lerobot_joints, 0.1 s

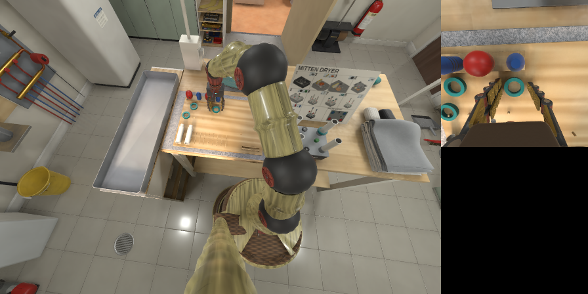R joints -24 27 26 79 0 48 27, 622 260 32, 0 0 -100, -5 -100 0, 63. Torso joints 216. Base. Camera 37 199 796, 38 2 -92, 6 -100 0
{"j1.pos": -23.6, "j2.pos": 27.1, "j3.pos": 26.2, "j4.pos": 78.8, "j5.pos": 0.2, "j6.pos": 47.6, "j7.pos": 26.6, "grip.pos": 48, "t1.pos": 215.7, "forward.pos": 0.0, "left.pos": 0.0, "turn_left.pos": 0.0}

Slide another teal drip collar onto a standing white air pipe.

{"j1.pos": -23.6, "j2.pos": 27.3, "j3.pos": 26.2, "j4.pos": 78.7, "j5.pos": 0.1, "j6.pos": 47.7, "j7.pos": 26.6, "grip.pos": 17, "t1.pos": 215.7, "forward.pos": 0.0, "left.pos": 0.0, "turn_left.pos": 0.0}
